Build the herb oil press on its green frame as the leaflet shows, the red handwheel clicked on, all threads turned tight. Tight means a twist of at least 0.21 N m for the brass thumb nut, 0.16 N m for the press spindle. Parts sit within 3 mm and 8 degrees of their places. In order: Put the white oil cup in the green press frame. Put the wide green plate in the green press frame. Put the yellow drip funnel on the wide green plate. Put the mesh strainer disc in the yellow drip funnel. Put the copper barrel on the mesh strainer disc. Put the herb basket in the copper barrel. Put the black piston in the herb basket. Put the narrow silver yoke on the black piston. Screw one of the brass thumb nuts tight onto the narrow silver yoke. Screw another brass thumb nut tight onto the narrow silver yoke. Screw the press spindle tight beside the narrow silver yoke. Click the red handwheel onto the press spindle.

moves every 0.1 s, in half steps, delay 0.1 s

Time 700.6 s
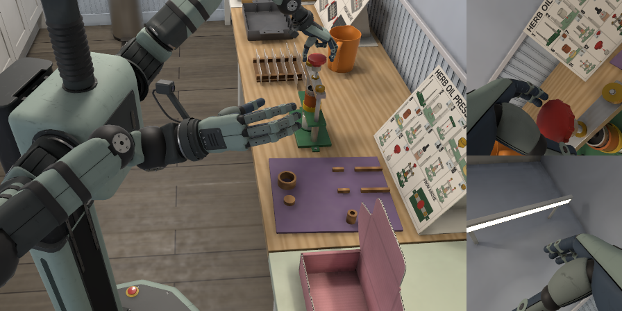C541 R516609400587490549541458419080t513490603i518589604m503590605r489590602e423622342 L563690582501600501400501492068t513501604i520421605m505420605r492466555e493610540

L472442496
L448446493
L424450493t500503500i500497500m500497500
L411454492t500501500i500499500m500499500
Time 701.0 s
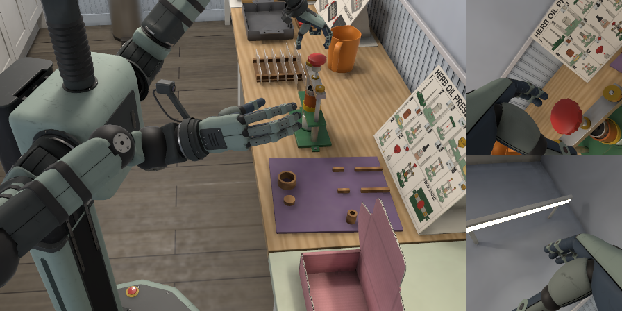C541 R516609400587490549541458419080t513490603i518589604m503590605r489590602e423621342 L553678581501600501400501492071t513503604i520419605m505419605r492466555e486601536

L407456491t500504500i500496500m500496500
L413460493t500501500i500499500m500499500
L433470494t500503500i500497500m500497500e476476478
L455480496m500498500e497492479
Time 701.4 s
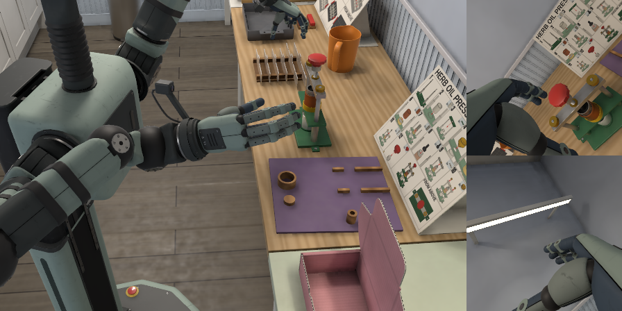C541 R516608400587490549541458419080t513490603i518589604m503590605r489590602e423621342 L536670580502600501400502492077t513506604i520416605m505416605r492466555e477592530

L478490498e505500489
hold
hold
hold
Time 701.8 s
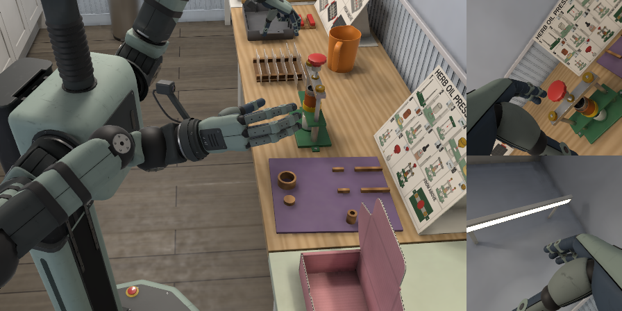C541 R516609400587490549541458419080t513490603i518589604m503590605r489590602e423621342 L533669579501600501400501492080t512507604i520415605m505415605r492466555e477592529

hold
hold
hold
hold
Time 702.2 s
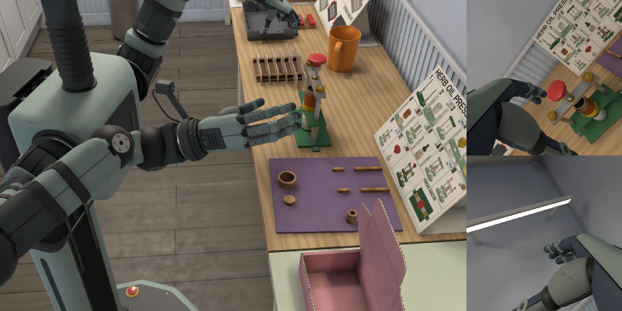C541 R516609400587490549541458419080t513490603i518589604m503590605r489590602e423621342 L533669579501600501400501492080t512507604i520415605m505415605r492466555e477592529

hold
hold
hold
hold
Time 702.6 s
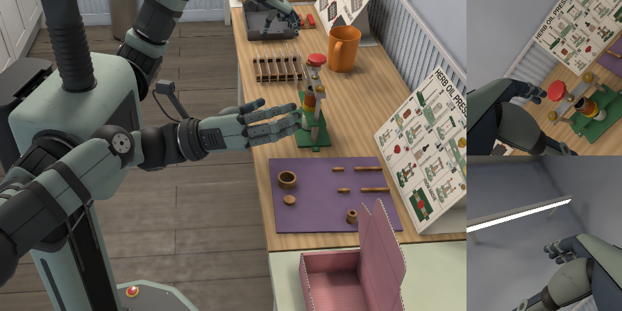C541 R516609400587490549541458419080t513490603i518589604m503590605r489590602e423622342 L533669579501600501400501492080t512507604i520415605m505415605r492466555e477592529

hold
